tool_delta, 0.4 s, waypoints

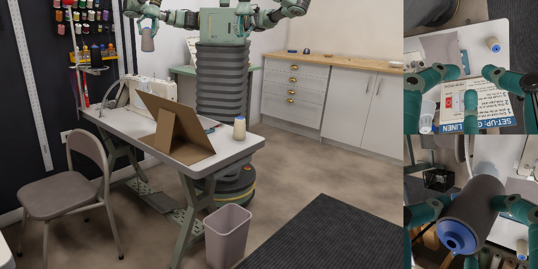R -284 123 1633, -25 92 -30, 90 34 28, 55, tips 0 -34 147, 29 18 146, -32 19 147. L 208 114 1577, 0 100 0, 90 0 -44, 30, tips 0 24 146, 20 -11 146, -20 -11 147. Base. Camera 1384, 0 39 92, 100 -1 0

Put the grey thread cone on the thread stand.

R497503498500500500485t499515496i481492493m522485491 L501504501500500500501t500499500i500500500m499500500 B500500500
